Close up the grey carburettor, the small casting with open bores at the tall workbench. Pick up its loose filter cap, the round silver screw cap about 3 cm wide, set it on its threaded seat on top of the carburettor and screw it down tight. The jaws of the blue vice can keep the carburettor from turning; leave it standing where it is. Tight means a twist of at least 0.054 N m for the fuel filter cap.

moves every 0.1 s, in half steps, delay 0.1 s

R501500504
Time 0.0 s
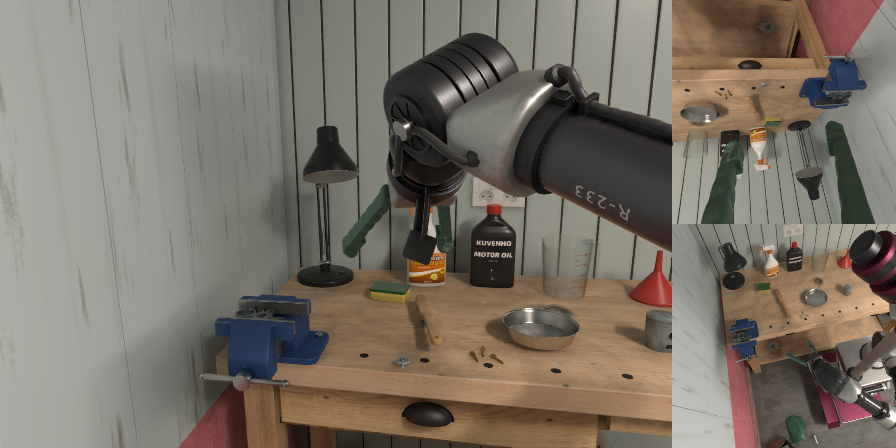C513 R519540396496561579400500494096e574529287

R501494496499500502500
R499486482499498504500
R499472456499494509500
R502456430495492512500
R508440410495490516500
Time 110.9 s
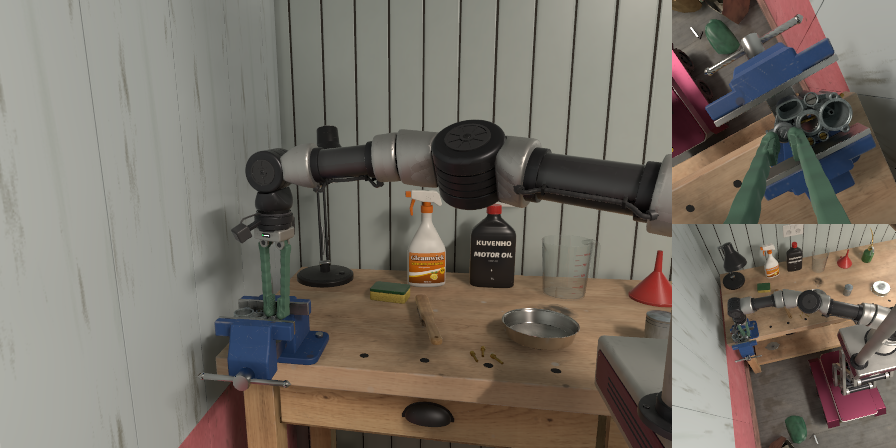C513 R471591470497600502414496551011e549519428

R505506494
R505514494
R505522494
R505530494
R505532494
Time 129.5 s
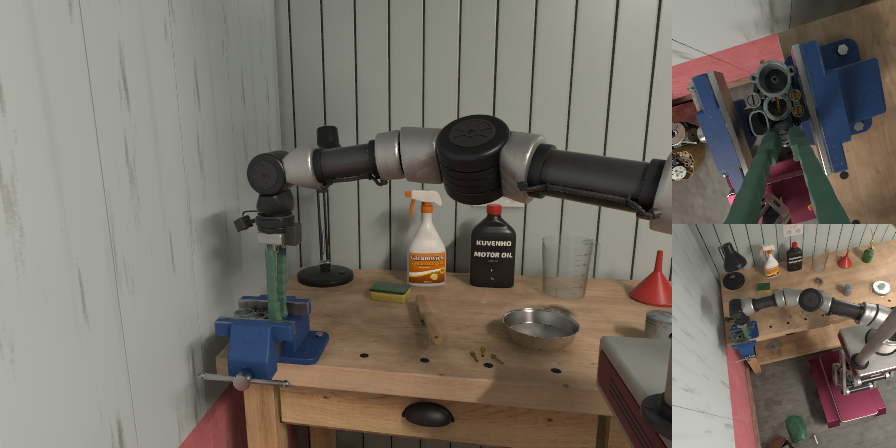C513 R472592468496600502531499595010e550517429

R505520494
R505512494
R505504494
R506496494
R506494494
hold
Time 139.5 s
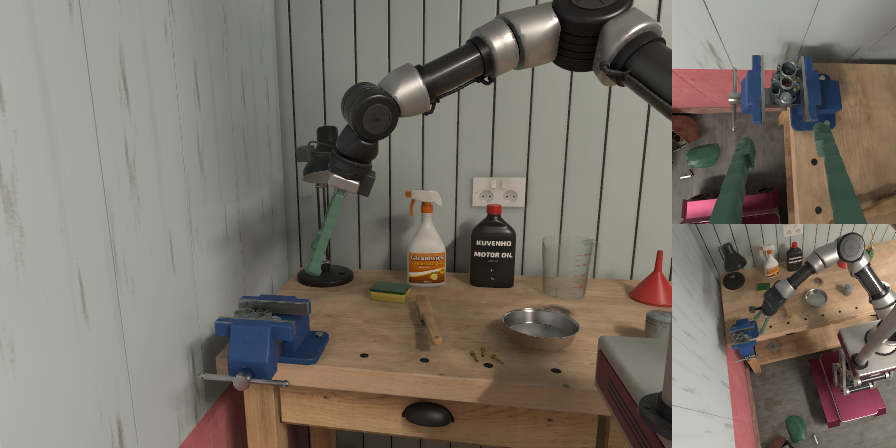C513 R491561458465591523509479597070e592470436

hold
hold
hold
hold
hold
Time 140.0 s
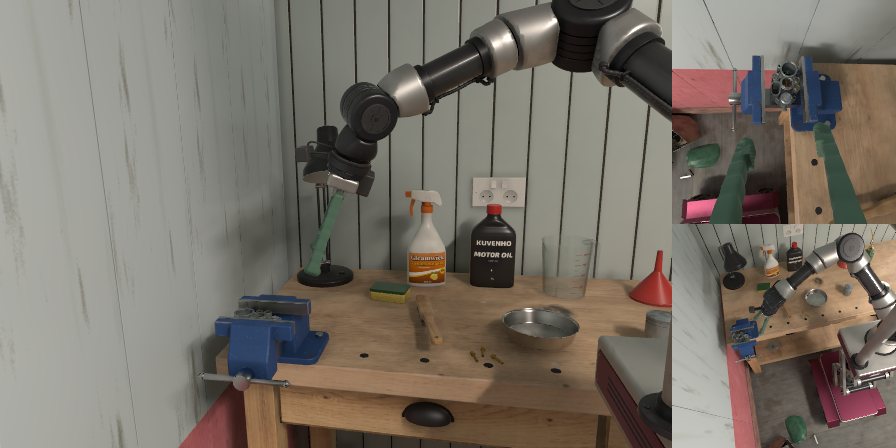C513 R490561458465591523509479597070e592470436

hold
hold
hold
hold
hold
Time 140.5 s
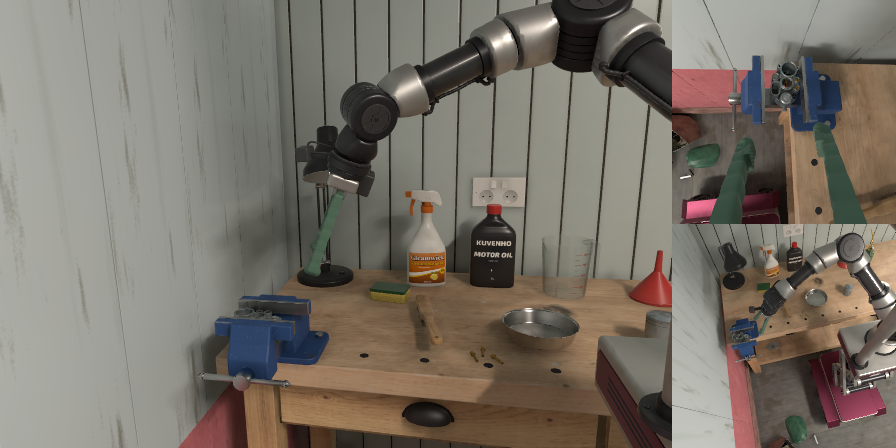C513 R490561458465591523509479597070e592470436

done
